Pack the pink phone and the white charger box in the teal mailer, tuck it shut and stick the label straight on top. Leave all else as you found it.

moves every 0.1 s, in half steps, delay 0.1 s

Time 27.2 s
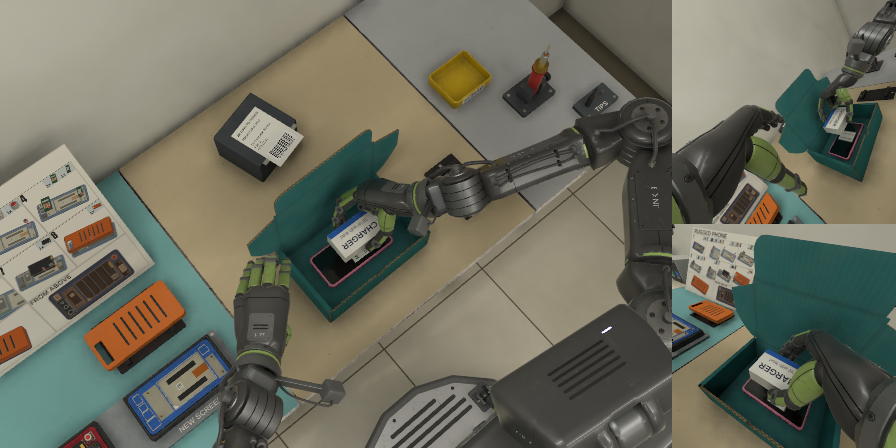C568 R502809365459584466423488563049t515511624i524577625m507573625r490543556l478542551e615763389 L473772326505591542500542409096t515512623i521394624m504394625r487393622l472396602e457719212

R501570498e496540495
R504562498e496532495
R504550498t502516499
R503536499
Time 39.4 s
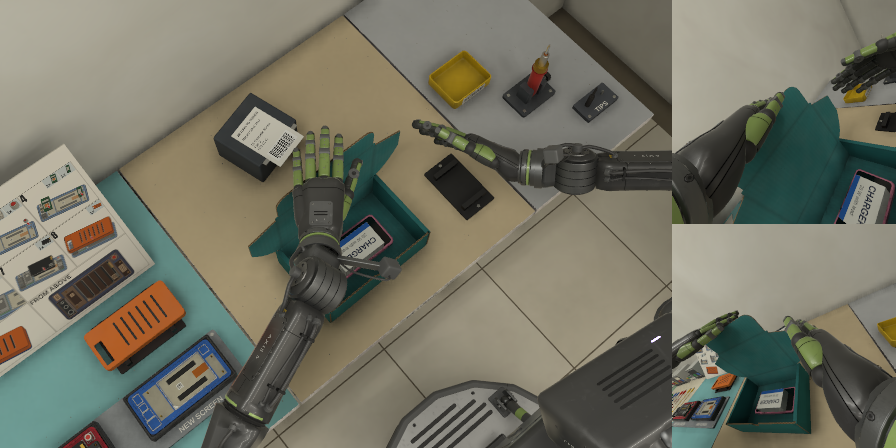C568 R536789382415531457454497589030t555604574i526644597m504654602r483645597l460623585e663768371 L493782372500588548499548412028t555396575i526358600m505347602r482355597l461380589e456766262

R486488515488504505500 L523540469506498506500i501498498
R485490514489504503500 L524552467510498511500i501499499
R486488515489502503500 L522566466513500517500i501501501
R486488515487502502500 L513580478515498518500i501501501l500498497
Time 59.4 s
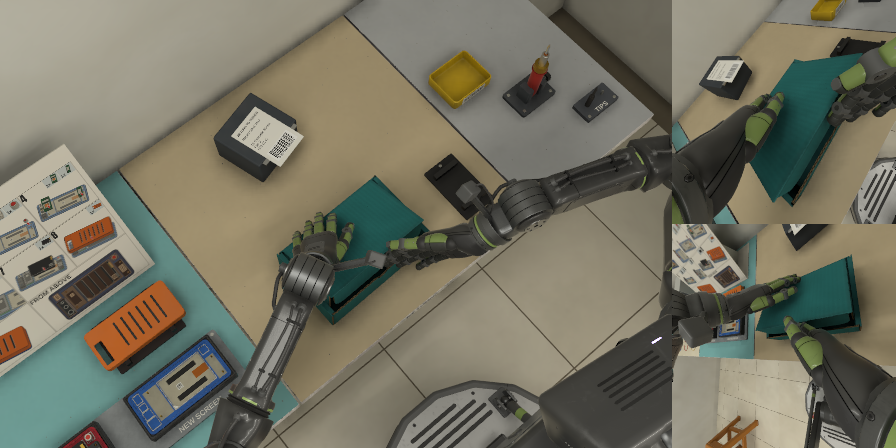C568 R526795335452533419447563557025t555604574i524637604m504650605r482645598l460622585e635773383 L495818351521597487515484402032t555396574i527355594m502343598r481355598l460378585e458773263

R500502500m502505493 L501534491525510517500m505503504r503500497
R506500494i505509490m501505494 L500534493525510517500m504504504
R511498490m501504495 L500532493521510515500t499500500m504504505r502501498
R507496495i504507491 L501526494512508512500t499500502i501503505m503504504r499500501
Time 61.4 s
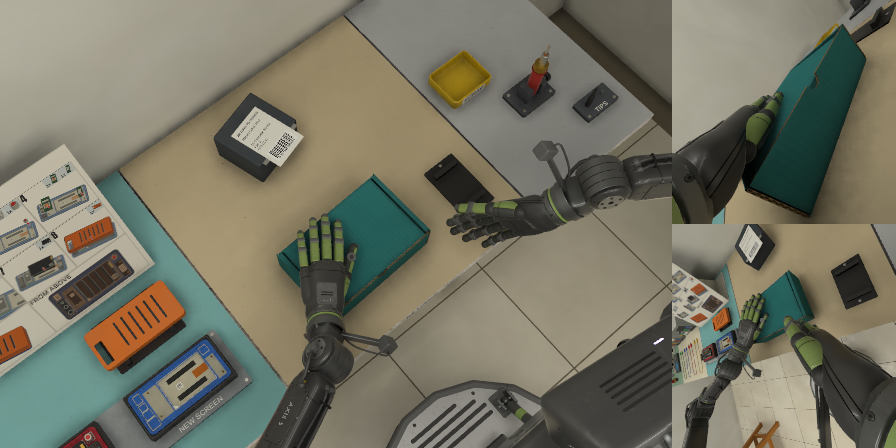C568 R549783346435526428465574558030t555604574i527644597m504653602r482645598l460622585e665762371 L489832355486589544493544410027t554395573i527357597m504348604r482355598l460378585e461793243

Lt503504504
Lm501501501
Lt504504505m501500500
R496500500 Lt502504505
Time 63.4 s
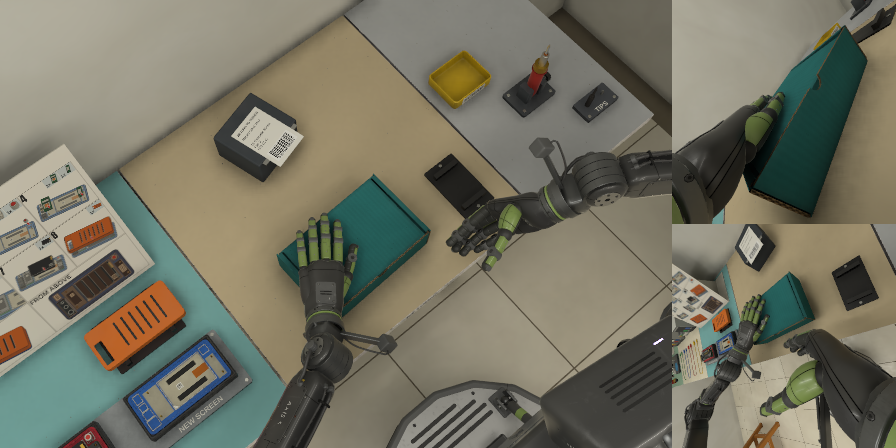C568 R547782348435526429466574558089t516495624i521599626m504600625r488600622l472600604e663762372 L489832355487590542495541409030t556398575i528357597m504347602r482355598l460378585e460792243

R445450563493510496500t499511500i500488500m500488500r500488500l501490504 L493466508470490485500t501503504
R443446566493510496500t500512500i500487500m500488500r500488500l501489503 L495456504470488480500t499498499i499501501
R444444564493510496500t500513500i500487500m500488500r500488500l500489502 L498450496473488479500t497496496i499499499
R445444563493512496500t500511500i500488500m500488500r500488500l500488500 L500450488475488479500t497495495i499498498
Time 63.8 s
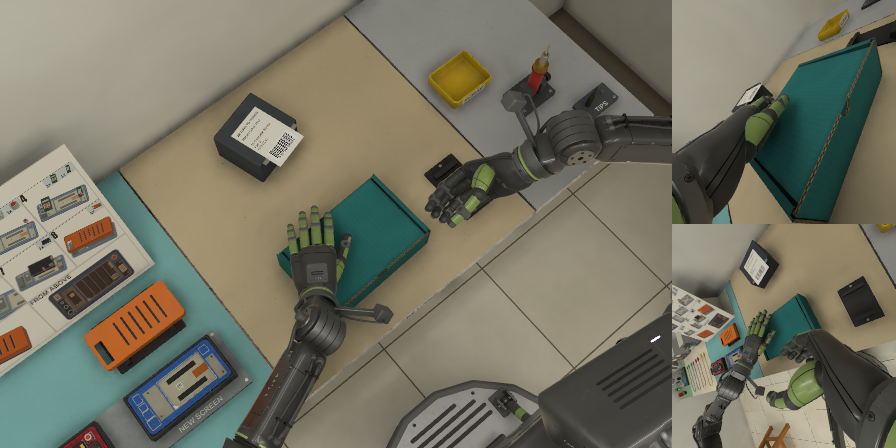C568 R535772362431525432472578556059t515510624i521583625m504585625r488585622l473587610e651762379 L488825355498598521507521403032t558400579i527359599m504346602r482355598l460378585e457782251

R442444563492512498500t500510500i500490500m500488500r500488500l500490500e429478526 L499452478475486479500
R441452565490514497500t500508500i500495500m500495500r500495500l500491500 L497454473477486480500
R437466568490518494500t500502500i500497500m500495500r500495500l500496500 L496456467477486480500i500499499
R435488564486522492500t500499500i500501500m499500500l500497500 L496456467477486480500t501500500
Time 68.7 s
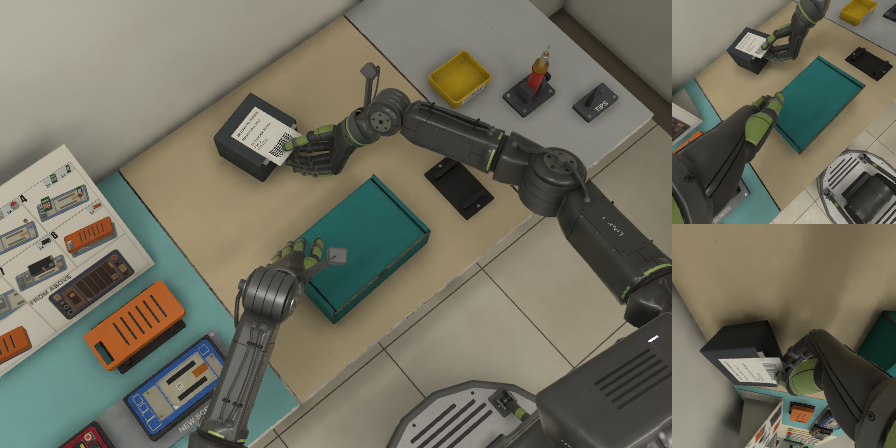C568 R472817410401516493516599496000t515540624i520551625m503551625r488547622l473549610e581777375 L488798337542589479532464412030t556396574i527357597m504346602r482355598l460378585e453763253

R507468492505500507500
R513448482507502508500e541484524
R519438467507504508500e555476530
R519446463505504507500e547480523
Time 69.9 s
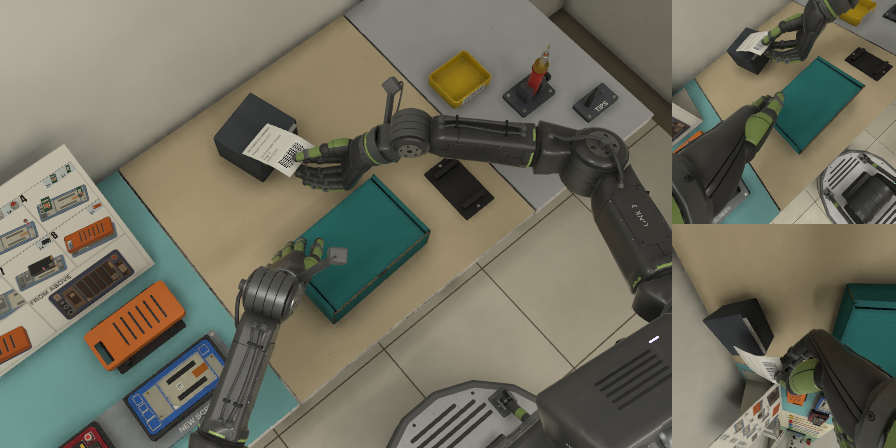C568 R479802397400509498509600501000t515540624i520551625m503551625r488547622l473549610e598774382 L488798337541589479532465412030t556396574i527357597m504346602r482355598l460378585e453763253

R507492472499502502500e478616450
R530500469500508500500e486624436
R547504447500510500500t500511496i500493497e488630417
R557502427500512500500e486626397
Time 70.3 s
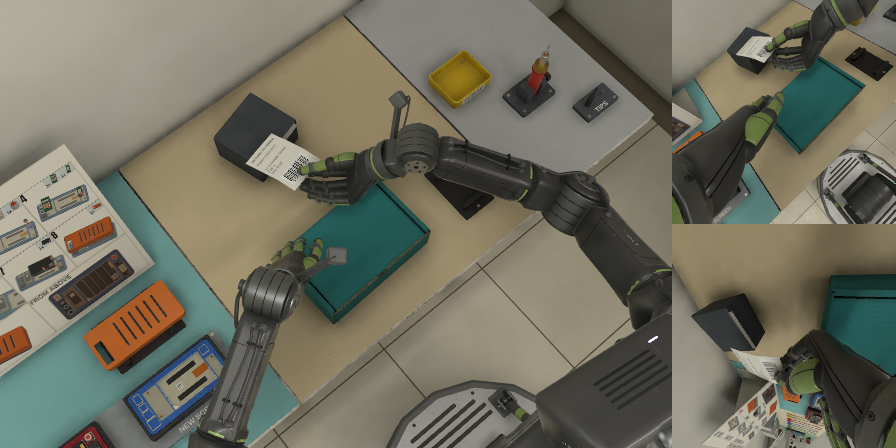C568 R482801390400509501509600500000t515540624i520551625m503551625r488547622l473549610e595796373 L488798337542589479532464412030t556396574i527357597m504346602r482355598l460378585e453763253

R566508416500514500500e488616382
R569510410501514503500e494600376
R570512409501514503500e502582378
R569510410500512500500e507564386
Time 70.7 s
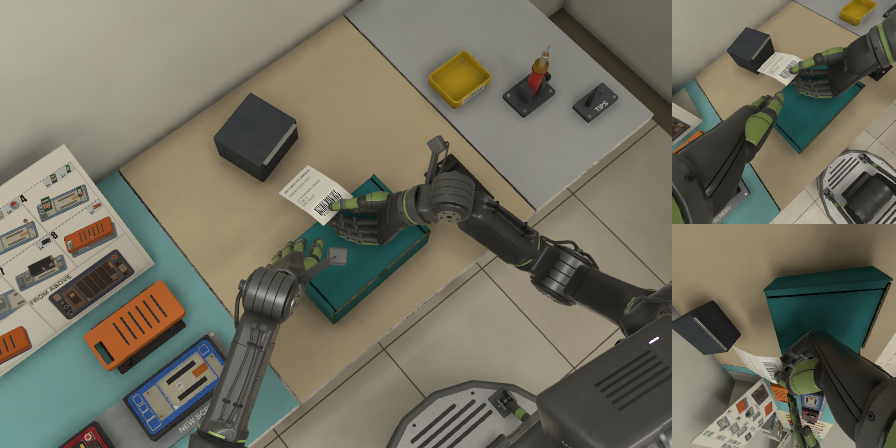C568 R497804373401509511509600499000t515540624i521551625m503551625r488547622l473549610e594820350 L488798336542589479532465412030t556396574i527357597m504346602r482355598l460378585e453763253

R562508418500510500500e513546399
R547504435501508503500e513530422
R523500465e508514458
R505498487500500500500
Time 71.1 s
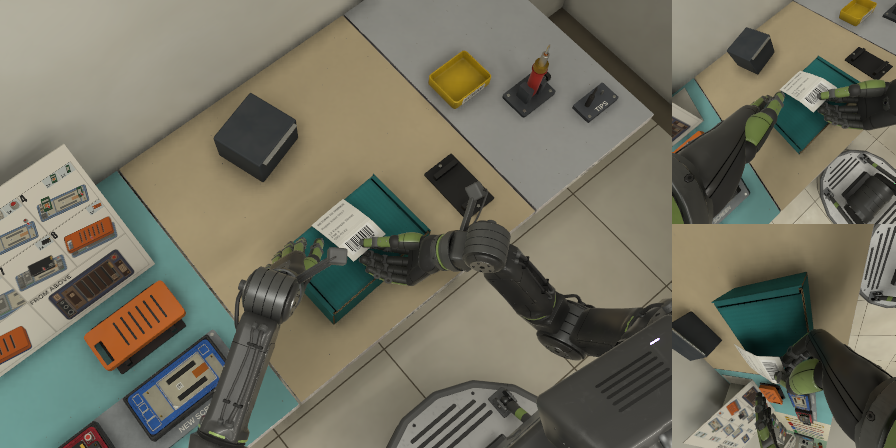C568 R509806359402509519508600498000t515540624i521551625m503551625r488547622l473549610e597831328 L488798336541589479532465412030t556396574i527357597m504346602r482355598l460378585e453763253

hold
hold
R501496498
hold
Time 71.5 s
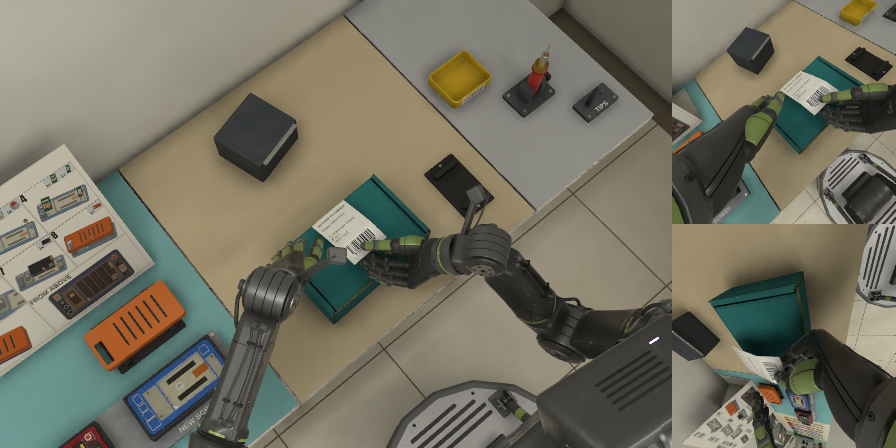C568 R509806358402509519509600498000t515540624i521551625m503551625r488547622l473549610e597831327 L488798337542589479532464412030t556396574i527357597m504346602r482355598l460378585e453763253

R501496498
hold
hold
R504502500495502497500e486498492 L526500520
R504504500491504492500e473496487 L549500540
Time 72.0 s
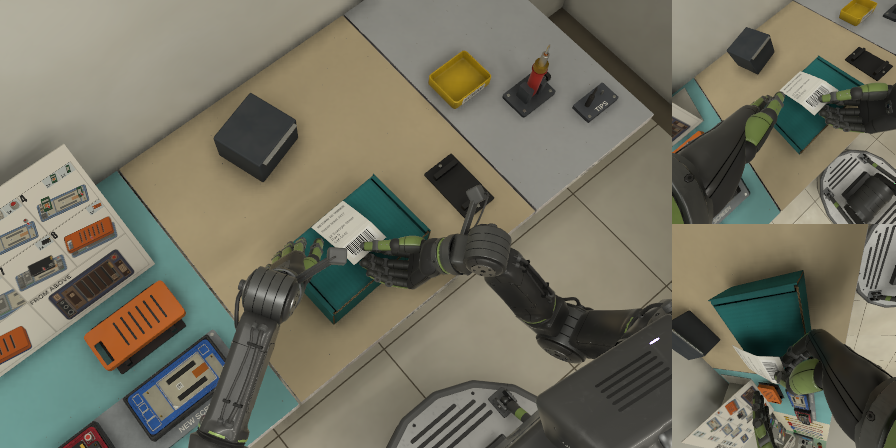C568 R509806358402509518509600498000t515540624i521551625m503551625r488547622l473549610e596831327 L488798336542589479532465412030t556396574i527357597m504346602r482355598l460378585e453763253

R504506500488504488500 L564502553
R503508502486502487500e469490494 L566502557
R502510501485500486500e470490492 L567506555
R500508500485500489500e474490494 L562512548
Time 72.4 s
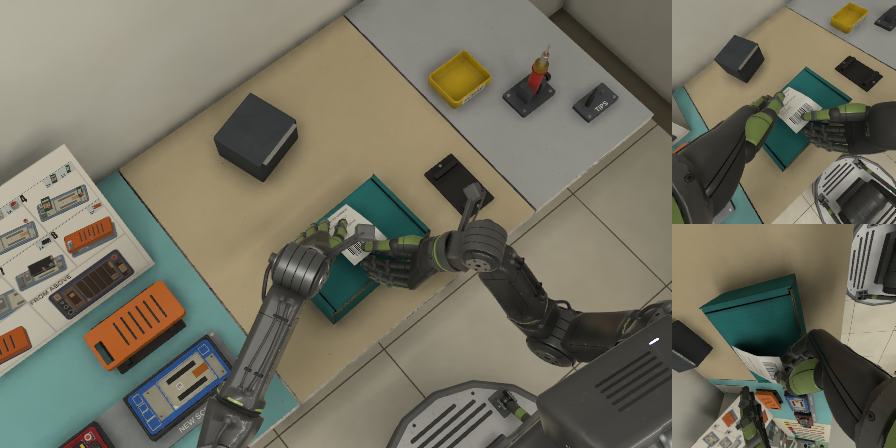C568 R509808359404518519516598490000t515540624i521551625m503551625r488547622l473549610e591830325 L499799347541589479532464412030t556396574i527357597m504346602r482355598l460378585e457764266

R501504498492500493500 L547532527
R503502499t499511496 L528548507
L515548495
L508536493
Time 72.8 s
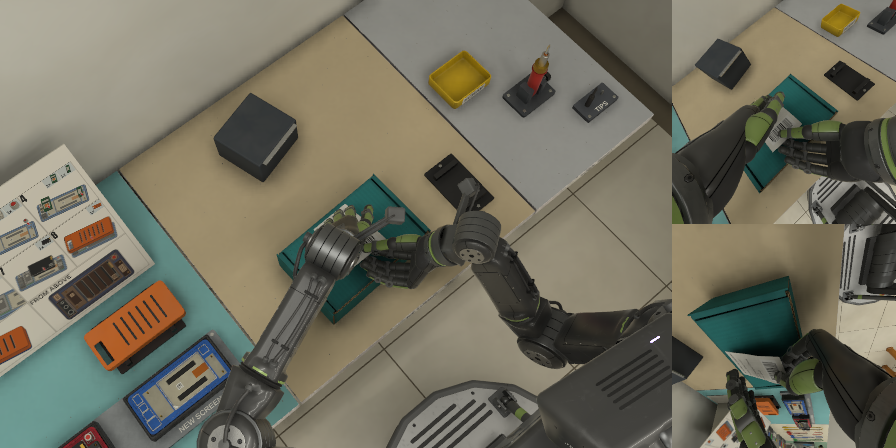C568 R509810359405524518522596483000t515540624i521551625m503551625r488547622l473549610e587829324 L509806353541589479532464412030t556396574i527357597m504346602r482355598l460378585e461766274

L505530496500498500500
L505528496
L503522495
hold
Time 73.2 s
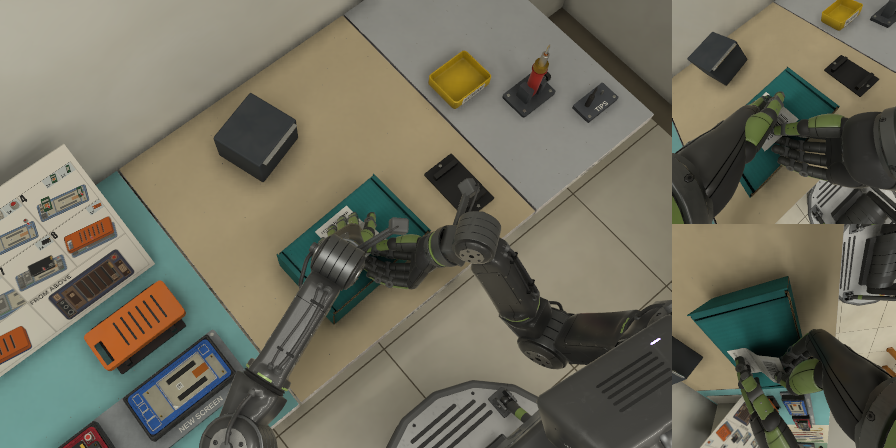C568 R509810358405525518522596484000t515540624i521551625m503551625r488547622l473549610e587829324 L510812353541590481533467412030t556396574i527357597m505345601r483354596l460378585e461770273

Lm498502502
Lr498502502
Lm497503503
Lr497502503
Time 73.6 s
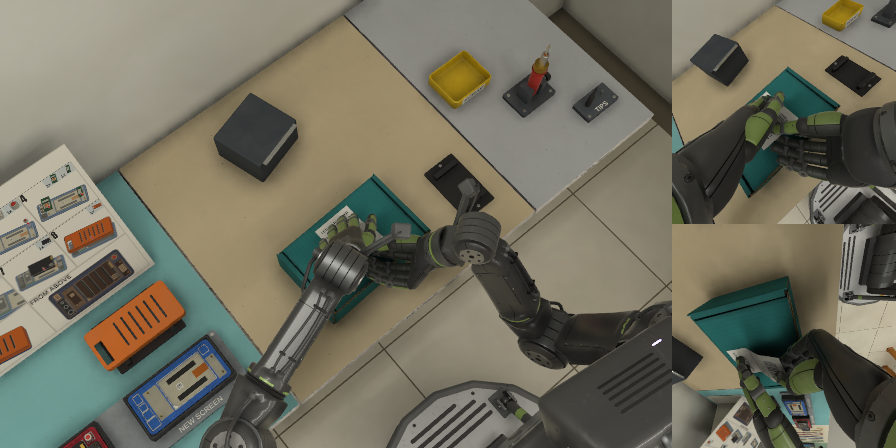C568 R509810358405525518522596483000t515540624i521551625m503550625r488547622l473549610e587829324 L510812352539590483534469411030t556396574i527357597m506345600r484354596l460378585e461770272

L501512498m497503504
R502500504 Lm496503504r497503503
Lr497504504
Lm496504504
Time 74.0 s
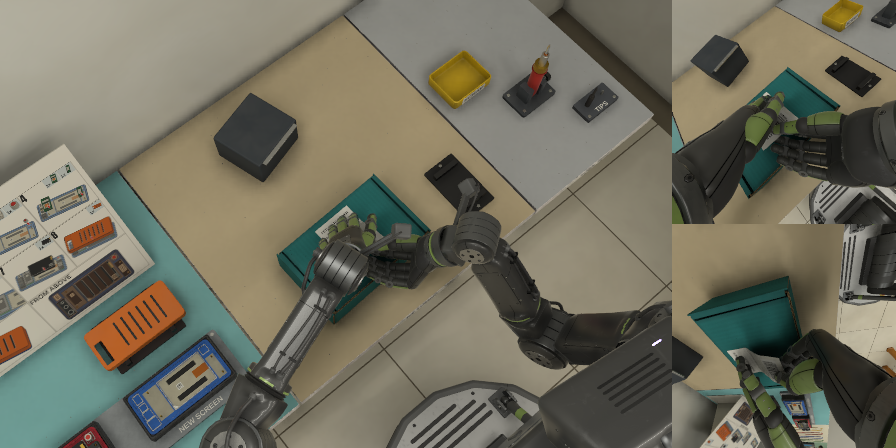C568 R509810359405524518522596484000t515540624i521551625m503550625r488547622l473549610e587829324 L510812353539590483534469411030t556396574i527357597m505346601r483354597l460378585e461770272

Lr497503502
hold
Rt499506498i500496498m501498499 Lr496503502
R502498501t501500500i500501500m500499500 Lm496504504r496502502
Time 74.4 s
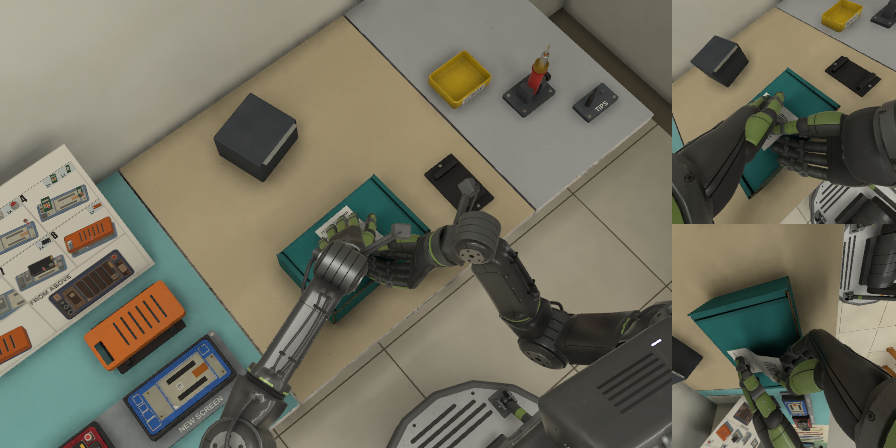C568 R509810359405525518522596483000t515540624i521551625m503550625r488547622l473549610e587829324 L510812353539590483534469411030t556396574i527357597m505346601r483355596l460378585e461770272

R503496502t500498500i500502500m500502500r500502500l500502500 Lm496504505r496501501
R503494502t500496500i500504500m499505500r500505500l500505500
R503494502t500492500i500509500m500510500r500511500l500511500 Lr497501502
R503496499t500494500i500510500m500509500l500511500
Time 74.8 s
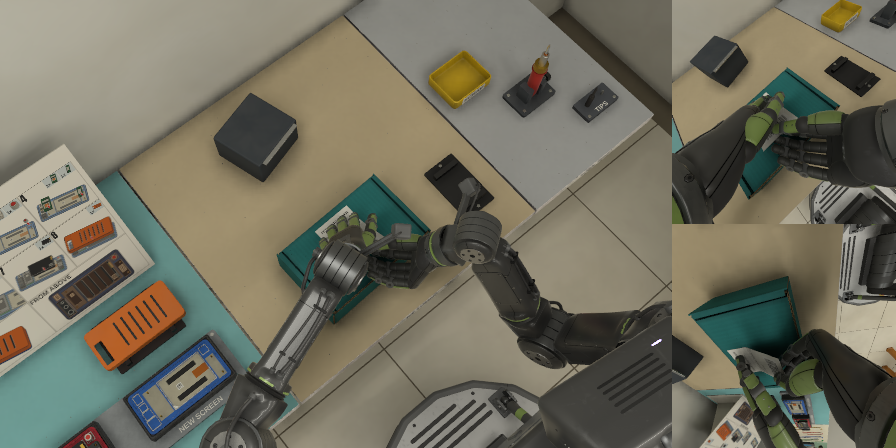C568 R509809358405524518522596484003t515537624i521555625m503553625r488550622l473553610e587829325 L510812353539590483533469411030t556396574i527357597m504346601r482355596l460378585e461770272

R505500499t500497500i500508499m500509500r500508499l500507500 Lr497502503
R506502497m501508501r500506500l500505500 Lr497503504
R506504497i499500500m501508501 Lm497505505
R506504497i500498501m501507501 Lr497503503
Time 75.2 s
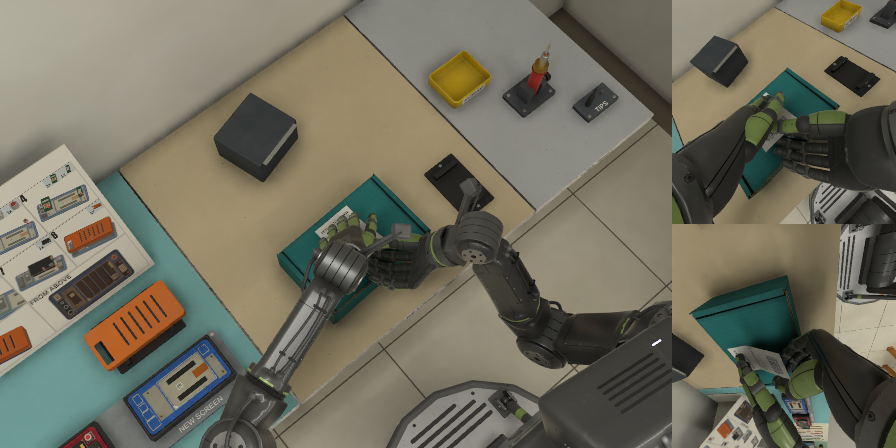C568 R510808358405524518522596483015t515532624i521564625m504561625r488560621l473563610e586828324 L510812353539590483533469411030t556396574i527357597m504346601r482354597l460378585e461770272

Lm497505506r498505504
Ri500497500
Lr497503503
Lm496504504r498504504
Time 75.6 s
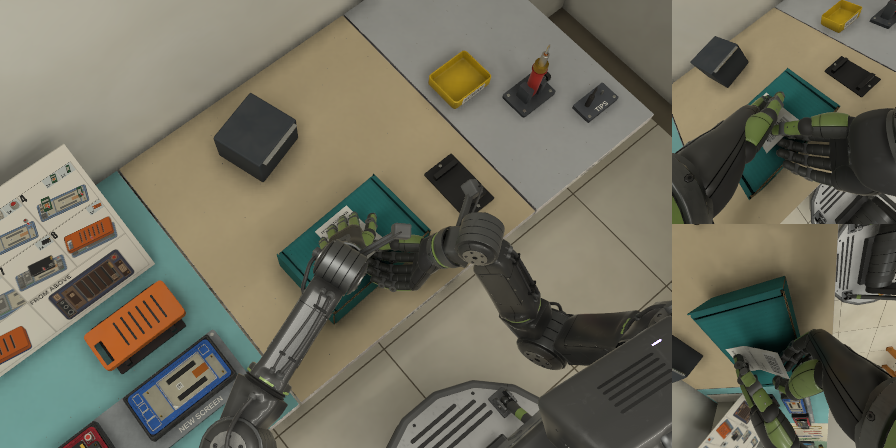C568 R510808358405524518521596483015t515532624i521563626m504562625r488562622l473564610e587829324 L510812353539591484533469411030t556396574i527357597m504346602r482355597l460378585e461770272

Ri500498499 Lr498503504
hold
Ri500498499 Lm496505504
R504504500i500499500m500504501 Lm496505505
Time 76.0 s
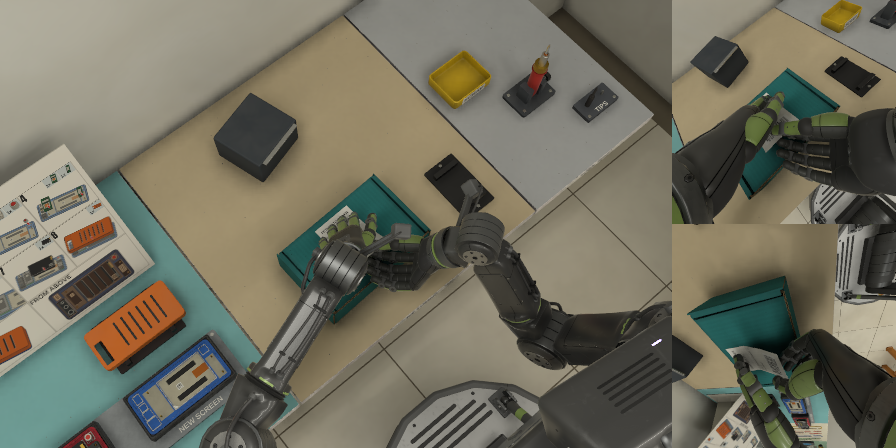C568 R510808357405524518522596483014t515532624i521561625m504562625r488562622l473564610e587829324 L510812353539591484533469411030t556396574i527357597m504346602r482355597l460378585e461770272

Ri500500501
Lm497506506
Ri500501500m500503501 Lm497505506
hold
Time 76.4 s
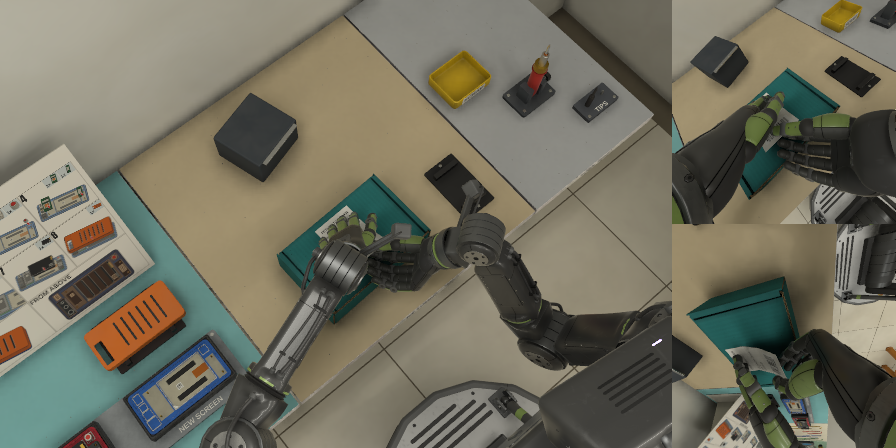C568 R510808357405524518521596483014t515532624i521561626m504562625r488562622l473564610e587829324 L510812353539591484533469411030t556396574i527357597m504347601r482355597l460378585e461770272

hold
R503504499m500502501
hold
Lm496505505
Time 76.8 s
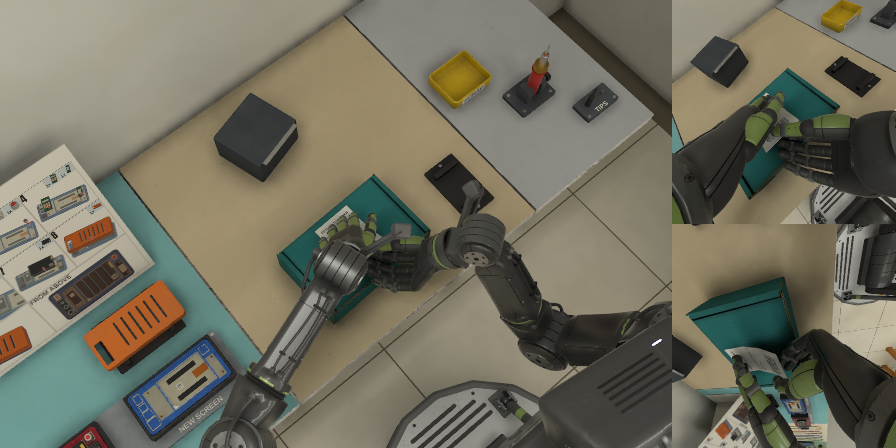C568 R510809357405524518522596483015t515532624i521562625m504563626r488562622l473564610e587829324 L510812353539591484533469411030t556396574i527357597m504346602r482355598l460378585e461770272

R502500501
Rm500501500
R503500499
Rm501500500
R502500501
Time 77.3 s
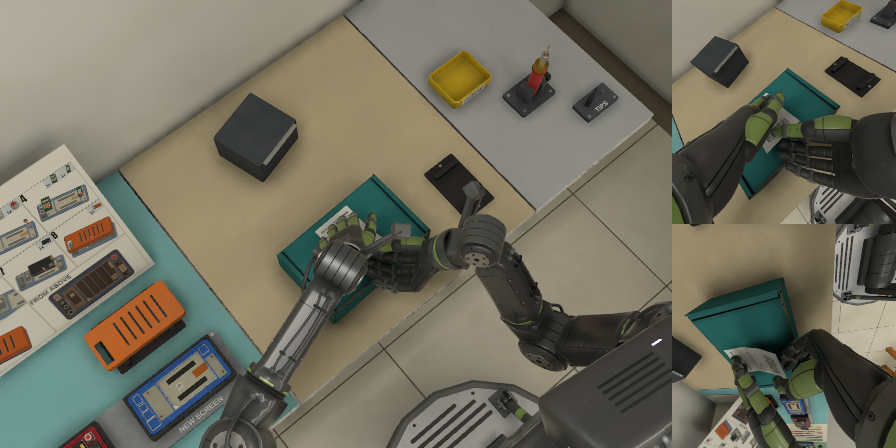C568 R511809357405525518522596483015t515532624i521562625m504563626r488562622l473564610e587829323 L510812353539591484533469411030t556396574i527357597m504347602r482355598l460378585e461770272

Rm500499500
Lr498504503
Rm500499500
Rm500499500 Lm496505505
Lr498505504
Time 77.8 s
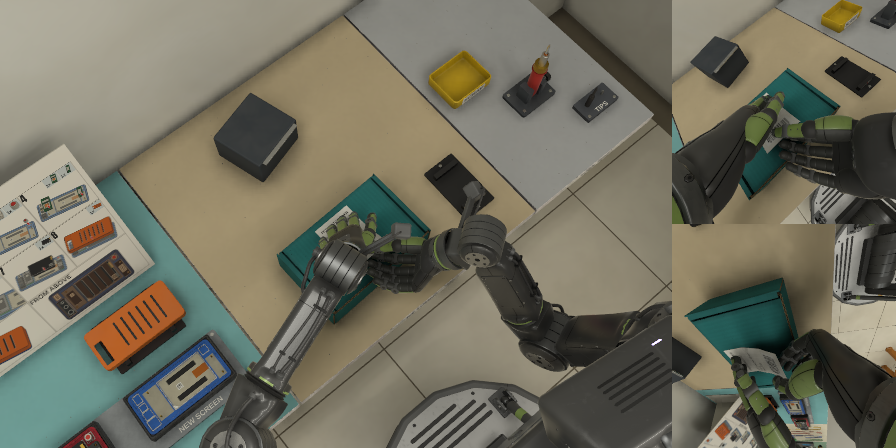C568 R511809357405525518522596483014t515532624i521562625m504562626r488562622l473564610e588829323 L510812353539591484533469411030t556396574i527357597m504347602r482356597l460378585e461770272

R503500499
Lr498504504
hold
R501498498
Lr498504505
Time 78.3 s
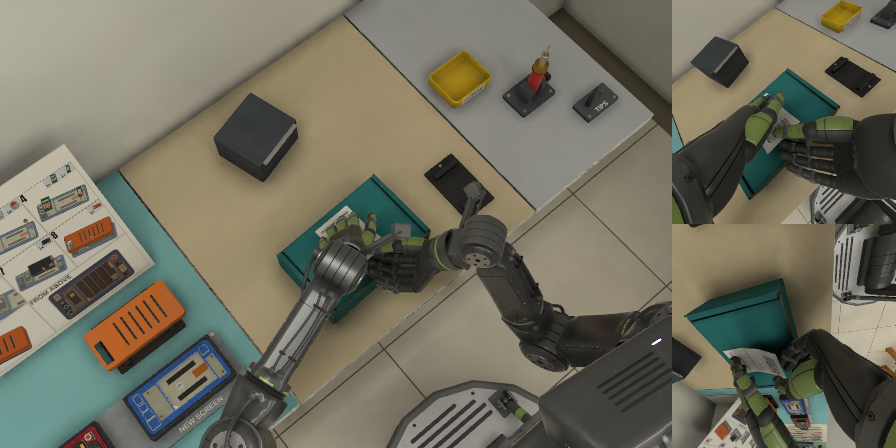C568 R511809357405524518522596484014t515532624i521562625m504561626r488562622l473564610e588829323 L510812353539591484533469411030t556396574i527357597m504347602r482356597l460378585e461770272

Lr498503504
Lm497505505r498504505
Lr499504505
R503498499t500494500i500506500m500506499r500507500l500506500
R516498493t500482500i500518500m500514499r500516500l499516500 Lr498503504
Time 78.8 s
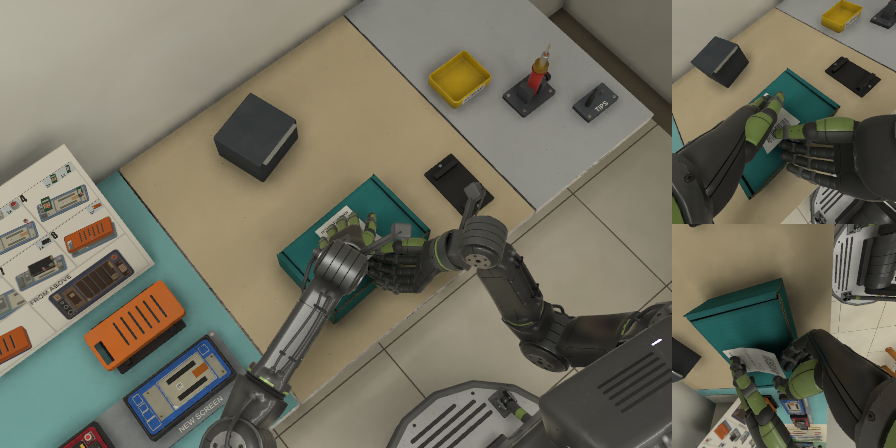C568 R511809356405524518522596484014t515532624i521562625m504561626r488562622l473564610e588829323 L510812353539591484534469411030t556396574i527357597m504347602r482356598l460378585e461770272

R534496485t500473500i500526500m500527500r500522500l498524500 L505514496m496505506
R549494487503498499500i500521500l500518499 L524512495r498503503
R559492495507496500500i500519500r500513500e537512508 L545510494m497505505r498502502e510498522
R562484520516490500500i501516499l501504499e548508540 L558510476r500502502
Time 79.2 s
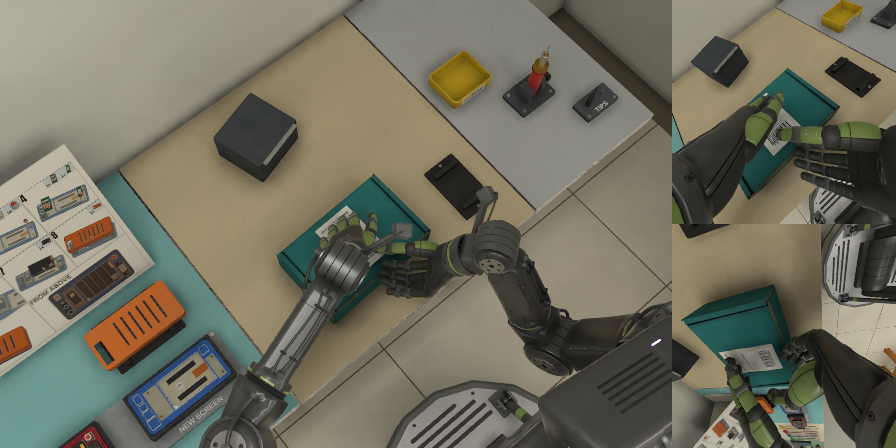C568 R517808354405524518522596485059t515509624i521579626m504585626r488583622l471588610e591831322 L511812353539591484534469411030t556396574i527357597m503346601r481354597l460378585e461770273

R563476546522484501500i501513499e561498570 L558510455r501504504
R561468559527482502500i500501499e577488591 L554510443m501507508r501504505
R558466559530482501500i500496500l500503499e587480593 L547508439m501507508r501506507
R558468559530480501500i500495500e580478572 L520508438m501508509
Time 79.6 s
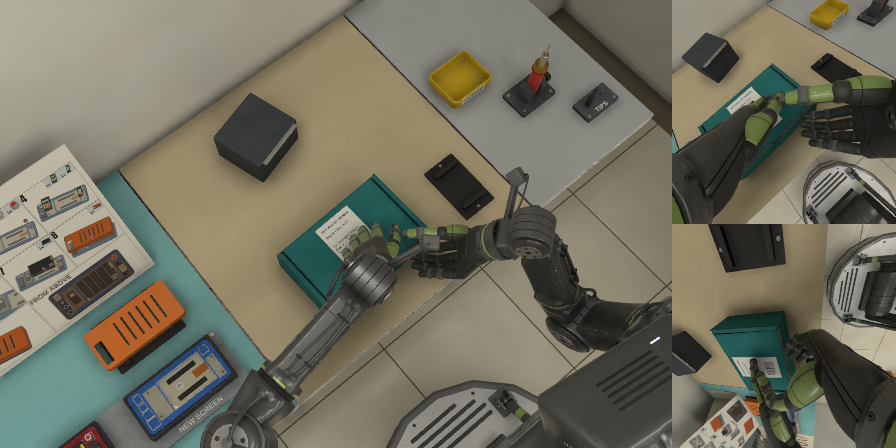C568 R530803362403521512522598502073t515504624i521595625m504589625r487589622l472590609e604831335 L521812346539590483534469411030t556396574i527357597m502345600r481354596l460378585e461770274

R558466559530480501500i500497501e570480550 L489508443r501504505
R556468558530482501500e562480536 L463506469r500504504
R553468556529482503500e563480530 L450506503r498503503
R551470555527482502500e578472534 L445508531r497503503
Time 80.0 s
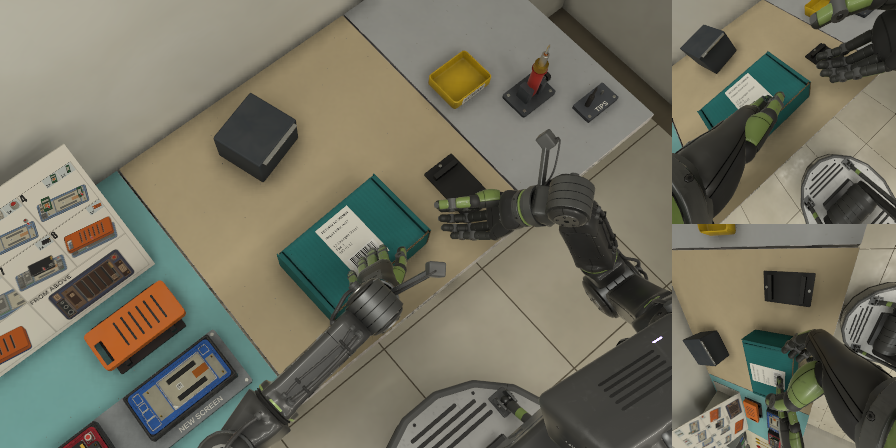C568 R542796374402519502519595526070t515504624i521590626m504589625r487589622l473591608e619826347 L521812337540590482533468411029t556396574i527357597m508349604r485356599l460378585e458770267

R546474552525486501500e575468530 L446510545m495502503r496502501
R527484532515492502500e545482515 L447512550m494502502r496501501
R507496511e515494502 L448508546m493500500r495500500
R496500502500500500500 L447482523m493499498r495498498
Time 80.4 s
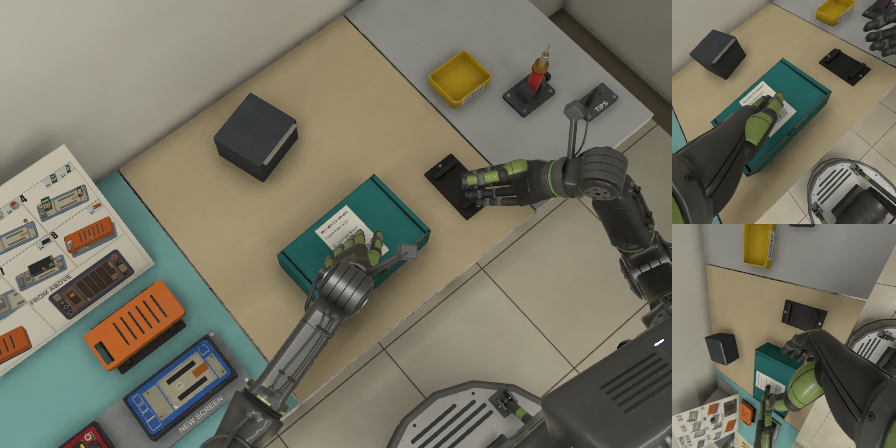C568 R551791383402518495514589543070t515504624i521589626m504589625r487589622l473591608e633821353 L511812346540590483533468411027t556396574i527357597m510352608r485359601l460378585e458769267

L448454493m492498498
L448436458m494498497r498498497
L449438429m500497496r501498498
L448446411m502497497r502498498
